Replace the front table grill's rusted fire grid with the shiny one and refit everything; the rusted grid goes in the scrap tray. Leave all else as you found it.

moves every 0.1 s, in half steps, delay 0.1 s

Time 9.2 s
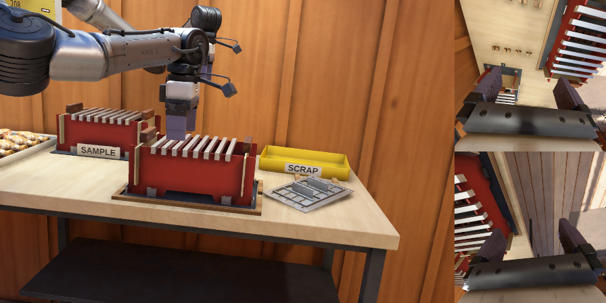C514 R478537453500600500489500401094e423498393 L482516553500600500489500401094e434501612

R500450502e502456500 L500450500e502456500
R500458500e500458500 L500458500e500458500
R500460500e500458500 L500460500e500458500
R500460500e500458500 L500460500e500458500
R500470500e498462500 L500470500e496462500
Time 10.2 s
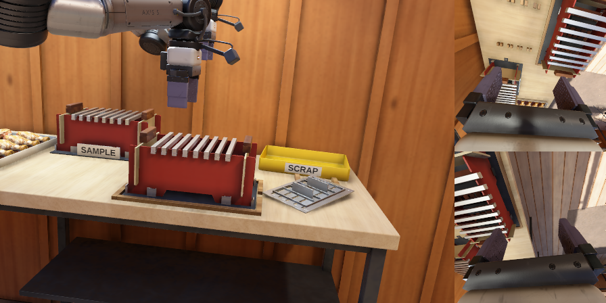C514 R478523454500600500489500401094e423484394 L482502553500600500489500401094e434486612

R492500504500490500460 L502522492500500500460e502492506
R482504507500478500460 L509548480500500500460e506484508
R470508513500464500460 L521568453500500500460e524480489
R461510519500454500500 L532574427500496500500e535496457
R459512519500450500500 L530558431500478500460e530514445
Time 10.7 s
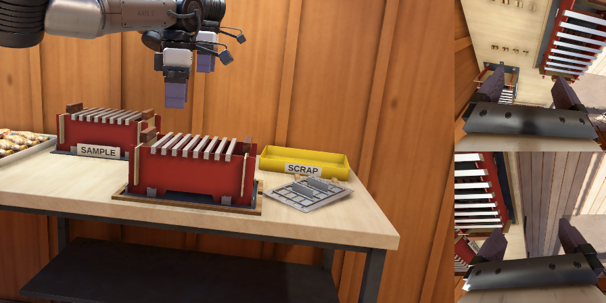C514 R472525457500600500514500401085e422484392 L486515544499600500490500400077e439484609

R457512519500448500460 L521534449500460498460
R457512523500446502460 L519522461498448498460
R457510523500446502460 L517520460498444500460
R457510521500448500460 L517520458500444500466
R457512521500448500462 L519520459500444498500
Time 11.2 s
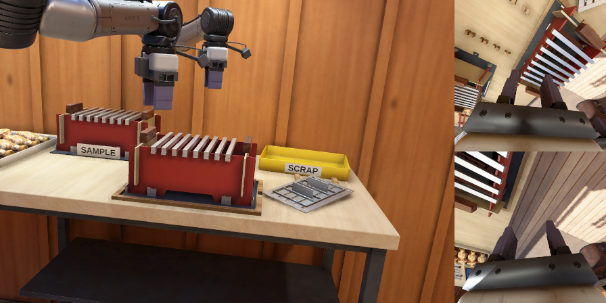C514 R461528462500600500559500419046e420484391 L491522532500600500535500406032e442490595

R457512521500448500500 L519520457500444498500
R457512521500448500500 L521518455500444500500
R457512521500448500500 L523520449500444500500
R457512523500448502500 L526522443500444500500
R459510521500450502500 L528524437500444498500
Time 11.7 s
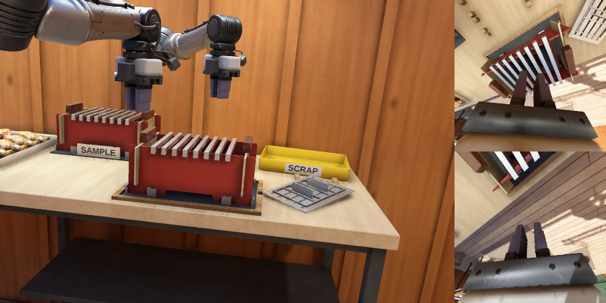C514 R449531468500600500590500457016e420485392 L497528519499600500578501437016e444495579

R463510519500452500500 L530524435500444498500
R472508513500462500500 L526522441500444498500
R478506511502474500500 L523520449500446498500e508498438
R486502508502484500500 L521524457500456498500e506494446
R492502504500490500500 L519530461500468498500e503496450
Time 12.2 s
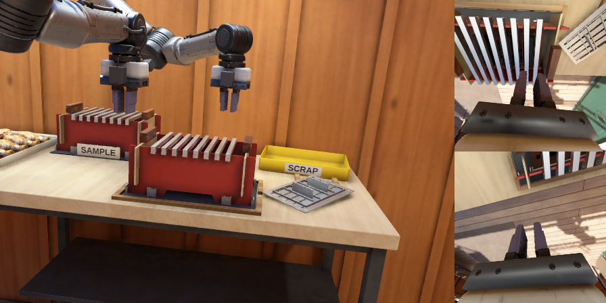C514 R442533472500600500599500487016e421485393 L504534504500600500598500481016e446495561

L513538470500482500500
L509542482
L504532492
L500518498
L500508500
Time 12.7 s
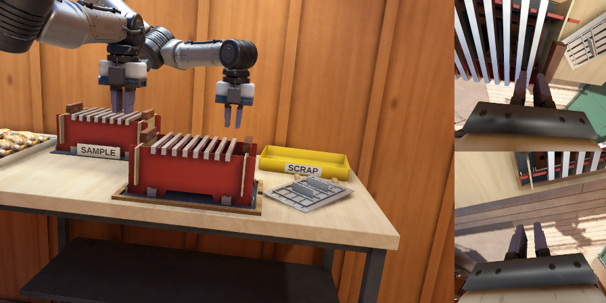C514 R442533472500600500599500489016e421485393 L506543499500600500599500489016e445496554

L500504500
hold
hold
hold
L500518500
L502536498
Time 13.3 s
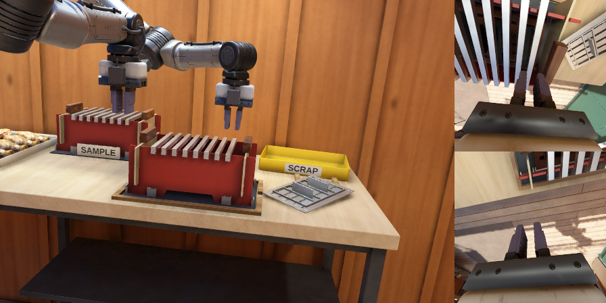C514 R442533472500600500599500489016e421485393 L506544499500600500599500489016e445496553

L500546498498502500500
L502544498
L502542500
L500536500
L500526500
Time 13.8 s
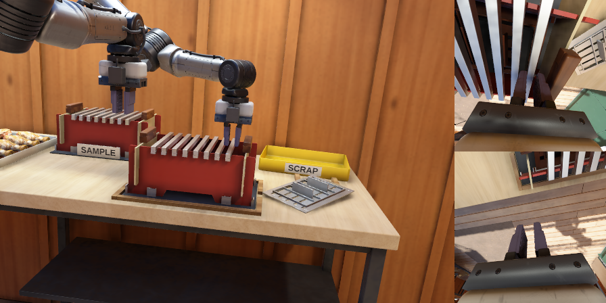C514 R442533472500600500599500489016e421485393 L506556499500600499599500488016e443498550

L500518500
hold
L500502500
L500500500500500500490
hold
L500502500
hold
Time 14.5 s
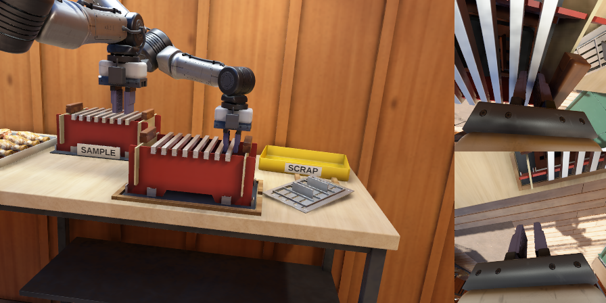C514 R442533472500600500599500489016e421485393 L506558499500600499599500488016e443498549

hold
hold
hold
hold
R511508524 L500474500
R527518551 L500448506
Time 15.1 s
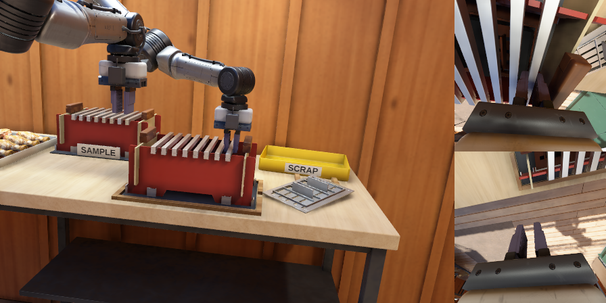C514 R442534473500600500599500488016e422486394 L506557499500600499599500489011e443498549

R546530583 L501430538e508498556
R557536602 L500432572e504502584
R559538612e545516615 L497460606e491508598
R555540606500500500500e537510611 L494492624e479514603
R540542575 L492510632e473512603
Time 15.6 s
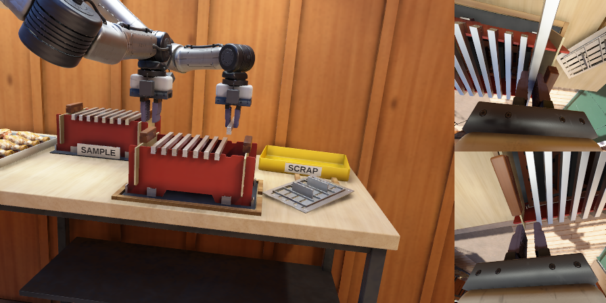C514 R456543499500600500599500489016e433491421 L506545519500600499599500488011e442500571

R523542543 L492512632e471506599
R510532516 L494520628e469502591
R504520504 L497536620
R502510498 L497568598
L496598572
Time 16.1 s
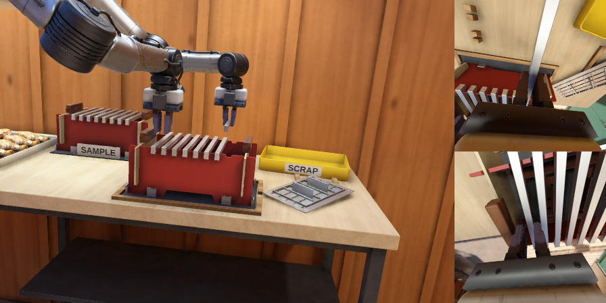C514 R460551505500600500599500489016e433493428 L504554552500600499599500488011e434502592

L497612552
L497608542
L499588528502500498500
L500564512
R500500500 L502538500
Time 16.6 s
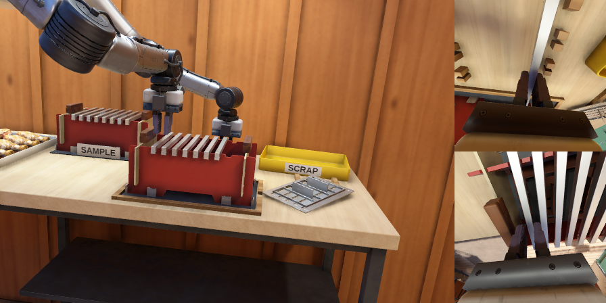C514 R459551504500600500599500489016e433493428 L504580562500600500599500488011e431506587

L502520498
hold
hold
hold
R500518500 L500514498
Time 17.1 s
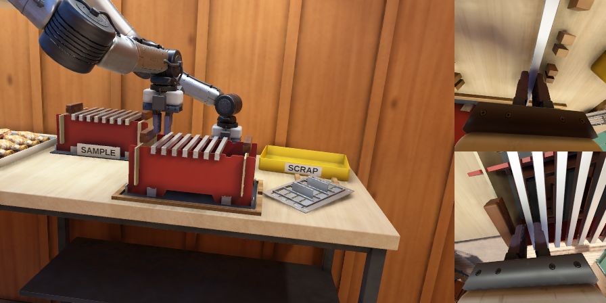C514 R459551504500600500599500489016e433493428 L504582561500600500599500488011e431506586

R500536502500502500500 L500530496
R500538502 L500530496
R500526500 L500520498
R502514500 L502510502
hold
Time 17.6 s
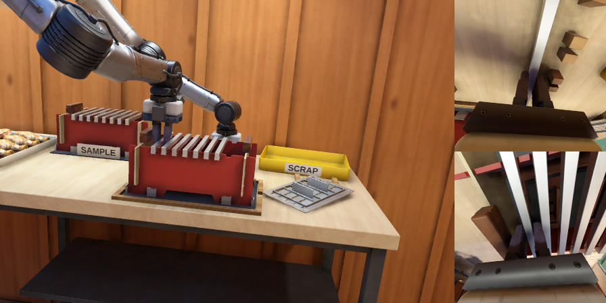C514 R459558505500600500599500488016e431496430 L504589561500600500599500488011e433507581

R500500500 L500498500
R500500500500500500491 L500500500502498502511
R500500500
L502502500500500500500
hold
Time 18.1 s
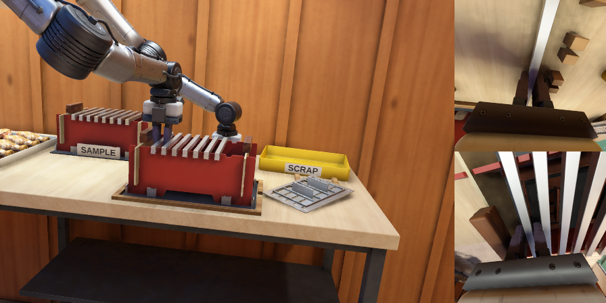C514 R460558505500600500599500488015e431496430 L504589561500600499599500489014e433506580

hold
hold
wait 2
R500478500 L500472500e495496528
R498454500 L500442494500500500494
R484430502 L499414474
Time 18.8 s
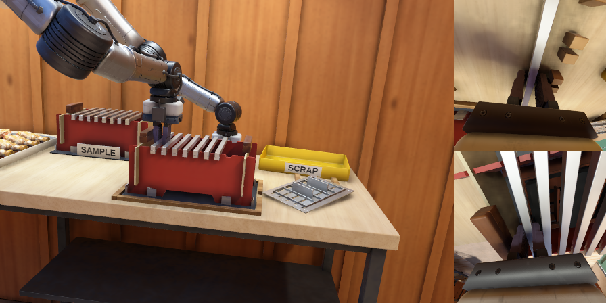C514 R459555504500600500599500488011e432495429 L504585561500600500599500489022e432506585

R462424499 L496400444
R426450496 L494398418
R398490499 L493404406
R396538499500498502500 L491416394e525490465
R414572500 L493428386e529488449
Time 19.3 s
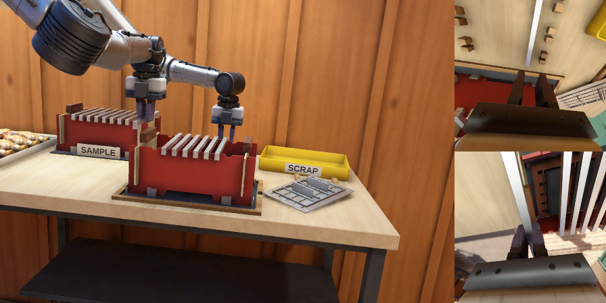C514 R442545504500600500599500488011e428497424 L503560543500600500599500489017e434504584

R438596498 L496444376e528492429
R452606499 L494460370e526492415
R464606499 L490472372
R474598501 L491478382
R486576500 L494498414
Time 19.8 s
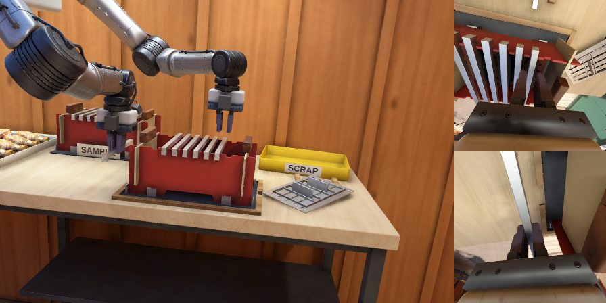C514 R428572504499600500599501489011e417509426 L500547510500600500599500489016e441502563

R494550500 L497518450
R500528502 L499522480
R502516502 L500516494
R502506500 L502510500
hold
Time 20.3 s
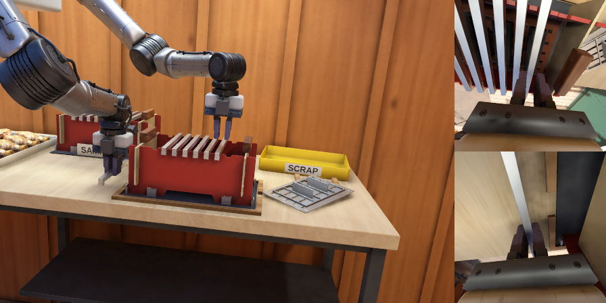C514 R427582504500600500599500489011e415511427 L500551500499600500599501489016e441502556

hold
hold
R500514498e502500502 L500518502
R500528498500500498500e498504506 L500534502500500498500
R500530498e494506508 L498536502
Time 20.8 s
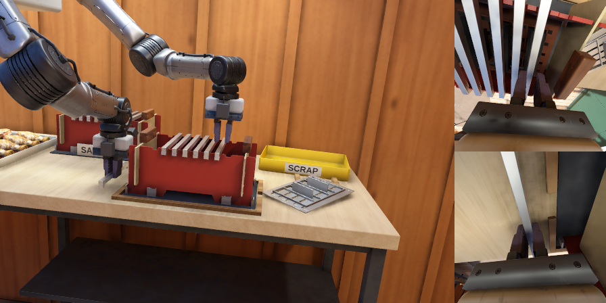C514 R427586504500600500599500489011e414512428 L500555500500600500599500489016e440502555

R500520500 L498526500
R502510502 L500514500
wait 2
R500500500500500500510 L500500500500500500490
hold
R500500500 L500502500
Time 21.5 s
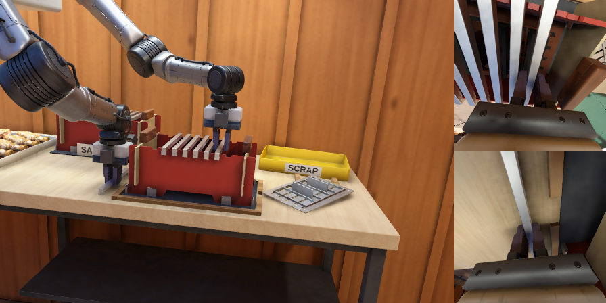C514 R427589504500600500599500489011e414513429 L500558500500600500599500489016e439503555

hold
hold
hold
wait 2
R500476500 L500474500
R500448500500500500494 L500450506
